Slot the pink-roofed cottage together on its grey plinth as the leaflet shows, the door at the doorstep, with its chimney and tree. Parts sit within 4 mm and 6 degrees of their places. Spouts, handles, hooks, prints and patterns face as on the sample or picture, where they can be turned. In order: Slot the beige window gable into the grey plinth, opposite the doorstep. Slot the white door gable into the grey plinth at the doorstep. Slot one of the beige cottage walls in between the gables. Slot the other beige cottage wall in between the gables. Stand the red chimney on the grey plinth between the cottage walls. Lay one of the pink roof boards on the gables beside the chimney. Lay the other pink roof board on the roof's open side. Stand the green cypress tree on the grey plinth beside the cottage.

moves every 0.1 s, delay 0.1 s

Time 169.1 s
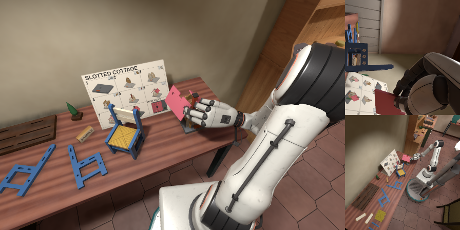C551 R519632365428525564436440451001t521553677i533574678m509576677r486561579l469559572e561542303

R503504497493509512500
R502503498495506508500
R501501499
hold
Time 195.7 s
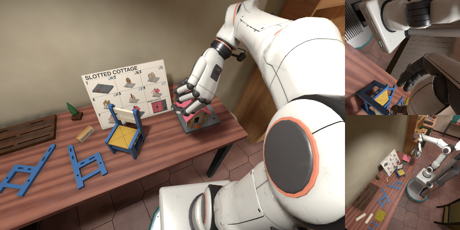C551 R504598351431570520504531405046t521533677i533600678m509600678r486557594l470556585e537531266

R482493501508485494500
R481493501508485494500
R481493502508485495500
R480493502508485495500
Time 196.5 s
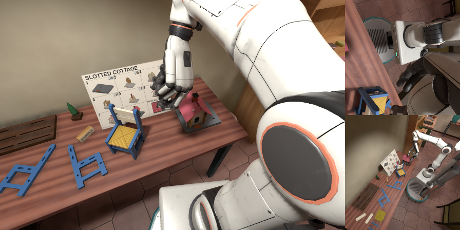C551 R487593352438579506552546429046t521533677i533600678m509600678r486557594l470556585e537531270

R479495503508485496500
R479496503508484496500
R478496503507484497500
R478497503507484497500
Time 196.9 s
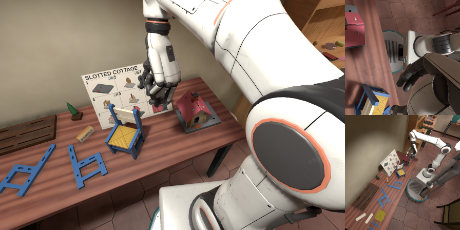C551 R478592353443582501571549449046t521533677i533600678m509600678r486557594l470556585e535531273

R477497504508484497500
R476497504508484497500
R476498504508484497500
R475499505508484497500
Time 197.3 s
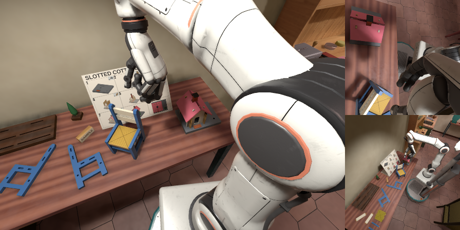C551 R467591354448586496583549474046t521533677i533600678m509600678r486557594l470556585e531532277

R474499505507484498500
R474500505507484498500
R475501505507484498500
R473501506507483498500
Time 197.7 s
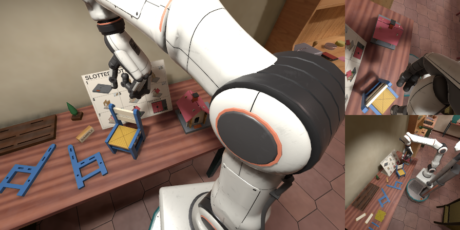C551 R454592357455589493589546504046t521533677i533600678m509600678r486557594l470556585e525533281

R473502507507483498500
R473502507507483499500
R473503507507484499500
R471504507507484499500
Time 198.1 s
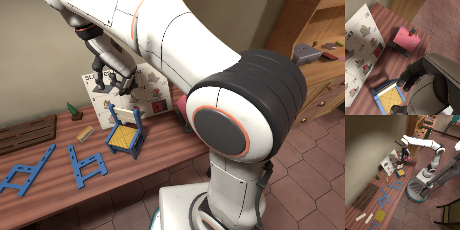C551 R444593359460591490587541528046t521533677i533600678m509600678r486557594l470556585e519534284

R470505508507483499500
R471506509507483498500
R470507509507483499500
R469508509506483499500
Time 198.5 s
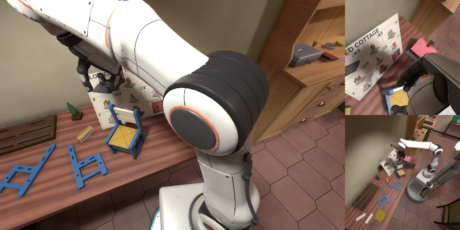C551 R429596363467594489576533556046t521533677i533600678m509600678r486557594l470556585e512537287

R469509510506483499500
R468511511506483499500
R468512512506483499500
R467513512506483499500
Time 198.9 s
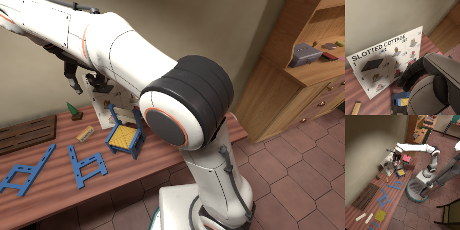C551 R417601367472595489562527574046t521533677i533600678m509600678r486557594l470556585e503541290

R466514513506483499500
R466516514506483499500
R465519515506483500500
R465521516506483500500
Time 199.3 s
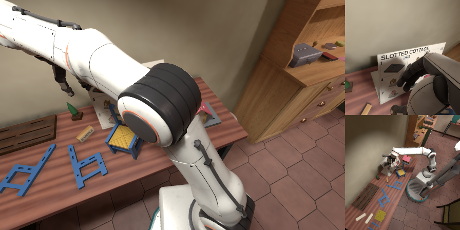C551 R402608373479597490541518590046t521533677i533600678m509600678r486557594l470556585e494547294

R464523517505483499500
R464525518505483499500
R464528519506483500500
R465529519506483500500
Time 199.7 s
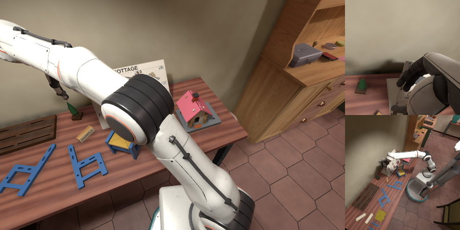C551 R386619380485598491516511598046t521533677i533600678m509600678r486557594l470556585e484557300

R465531521505483500500
R466534522505483500500
R469535522505484500500
R471533521504485501500
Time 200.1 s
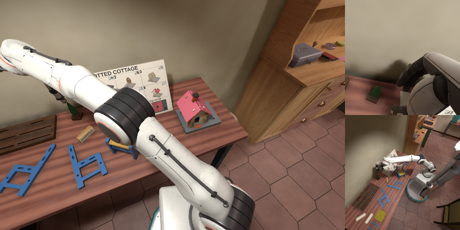C551 R370633389490599495490504599046t521533677i533600678m509600678r486557594l470556585e474573307

R477527518503488501500
R484520514503492501500
R491511508502495501500
R497504504
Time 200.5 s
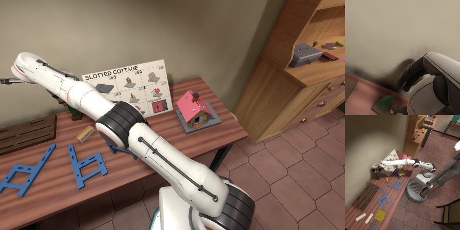C551 R361644395492600497473501596046t521533677i533600678m509600678r486557594l470556585e468587312

hold
hold
hold
hold
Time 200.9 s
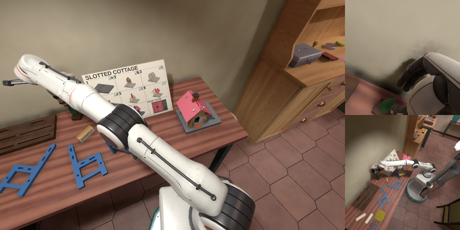C551 R360645396491600497472500596046t521533677i533600678m509600678r486557594l470556585e468587312

hold
R502497499
hold
R502498499
hold
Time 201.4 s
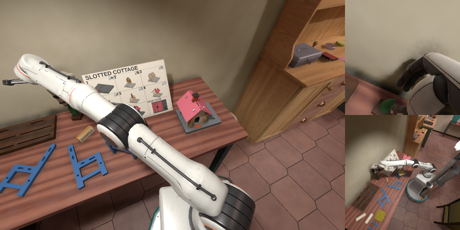C551 R360645396491600497472500596046t521533677i533600678m509600678r486557594l470556585e468587312

hold
R502507498
R501516497
R501522497
R501523497
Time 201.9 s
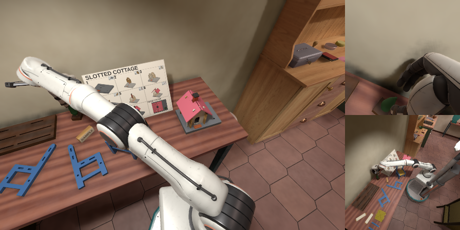C551 R360651395491600497472500596046t521533677i533600678m509600678r486557594l470556585e468586312

R501523498
R500521498
R500518499
R501514499
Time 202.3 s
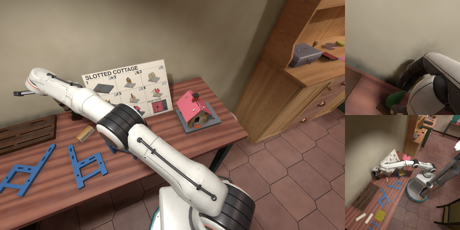C551 R360660395491600497472500596046t521533677i533600678m509600678r486557594l470556585e468587312

R501508499
R501502499
hold
hold
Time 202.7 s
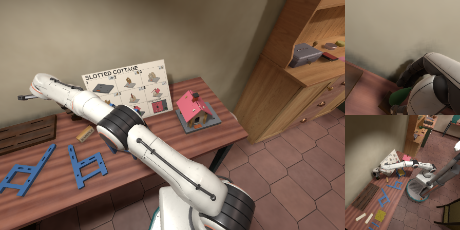C551 R360663395491600497472500596046t521533677i533600678m509600678r486557594l470556585e468588312

Rt500507500i500494500m500494500
hold
Rt500507500i500494500m500494500
Rt500505500i500494500m500494500
Rt500505500i500494500m500494500
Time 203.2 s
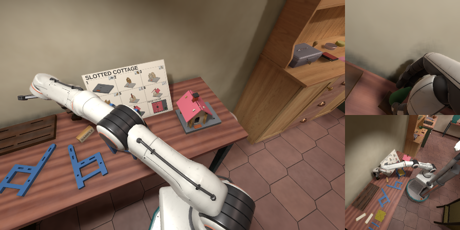C551 R360663395491600497472500596032t521540677i533594678m509593678r486557594l470556585e468588312

Rt500504500i500494500m500494500
Rt500501500i500494500m500494500
Ri500499499m500498499
Rt500506499i500498499m500498499r500500499l500500499
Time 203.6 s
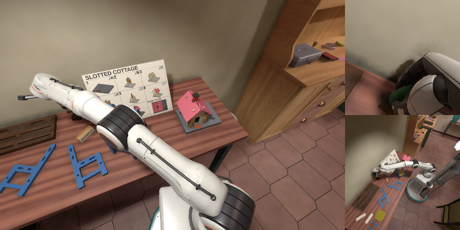C551 R360663395491600497472500596025t521541677i534588679m509587679r486557594l470556585e468588312

Rt501511497i499497498m500498498r500500496l500500497
Rt501513496i499495498m500496498l501500496
Rt501512497i499494499r500500496l501501496
R501495499m500495498r500500496l501501496
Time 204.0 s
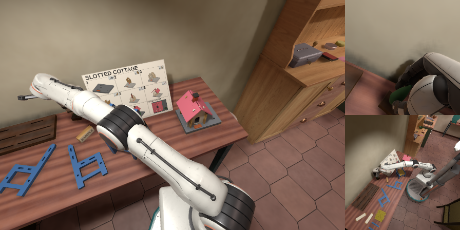C551 R360663395491600497473500596023t521544676i534589678m509587678r486557590l470556581e468588312

R501490499r500500496
R501486499i499493498r500501496l500501497
R502484499r499501496l500501497
R502481499
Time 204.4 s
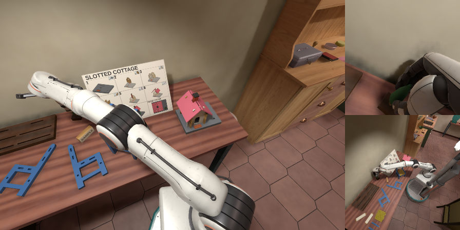C551 R360659395491600497473500596022t521544677i534589679m509587678r486558586l470557577e468587312

R501476499r499501496l500501497
R501475499
R502479499r500501497l500501497
R502486499r500502498
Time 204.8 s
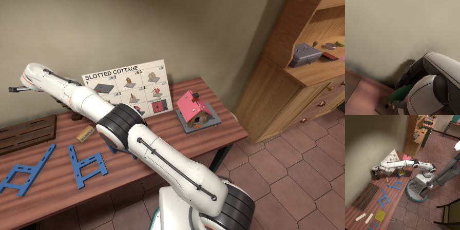C551 R360650395491600497472500596022t521544677i534588678m509587678r486558582l469559574e468586312

hold
hold
Rr500502499
hold
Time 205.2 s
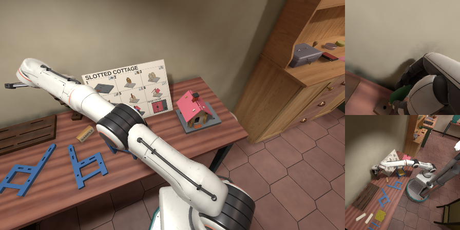C551 R360648395491600497472500596022t521544677i534588678m509587678r486561580l469559572e468586312

hold
R505490493501500501500
R510481486502499503500
R517470480503499504500
R522467478502498503500
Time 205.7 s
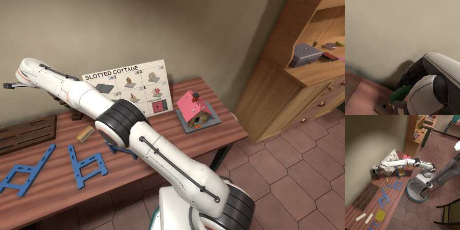C551 R363642391488599500472497596022t521544677i534588678m509587678r486561579l469559572e475571307

R528463480502498502500
R535462483501498501500
R541463488
R544466493500499500500
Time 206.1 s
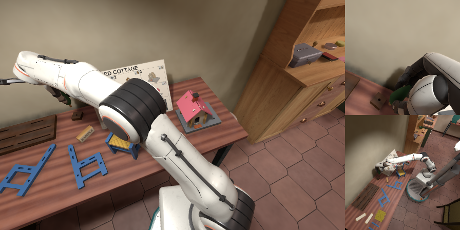C551 R375628384484599502469493595022t521544677i534588678m509587678r486561579l469559572e490551298

R546469497500499499500
R549470500500499498500
R550473503499498498500
R551475505
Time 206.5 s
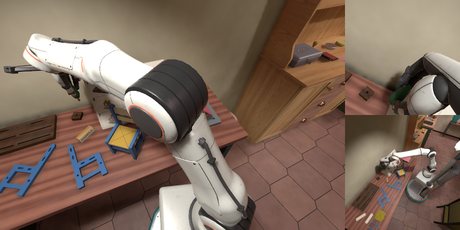C551 R394615384484599503468492594022t521544677i534588678m509587678r486561579l469559572e506540292

R552478507499499498500
R552479508499499498500
R553482509499499498500
R553484510499499498500
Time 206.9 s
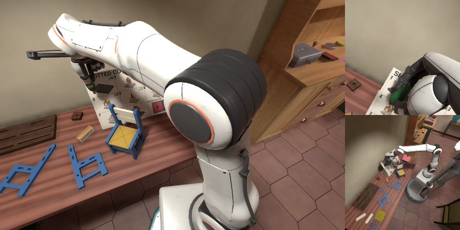C551 R419605387486599502466493594022t521544677i534588678m509587678r486561579l469559572e519534286

R553486510499499498500
R554487511498499498500t502511497m500496499
R554489511
R555491511499500498500
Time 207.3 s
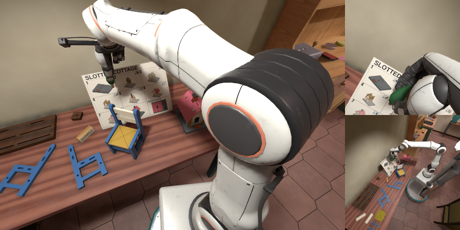C551 R439600391487599500464495593022t521544677i534588678m509587678r486561579l469559572e529532280

R555492510499499498500
R555494510
R555496510499499499500
R555498510
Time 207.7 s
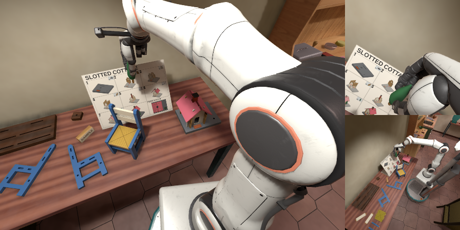C551 R462598396488599499463496593022t522544677i534588678m509587678r486561579l469559572e534531275

R555501509
R555503508499500500500
R555504506499499500500
R555506505500499500500
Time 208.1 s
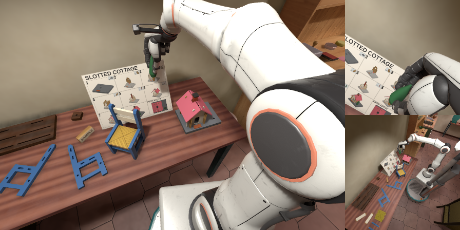C551 R485598400487599498462497593022t522544677i534588678m509587678r486561579l469559572e536531272

R555509504
R554511503501500501500
R553514501501499501500
R553516499502499501500
